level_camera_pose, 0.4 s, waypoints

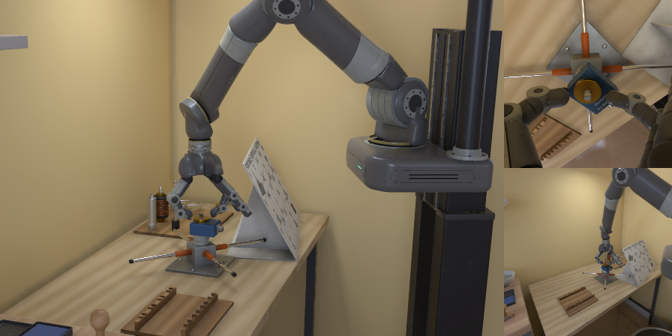R -123 521 1710, 2 100 0, 93 -2 38, 48, tips 0 -37 158, 30 115 165, 0 35 161, -30 116 164. Base. Camera 656, 0 22 98, 100 -2 0
R469630678502600500593498538048t500500500i500500500m500500500r500500500 B500500500

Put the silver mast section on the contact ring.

R463620682502600499595499530042t500503500i500509492m500496499r500509493
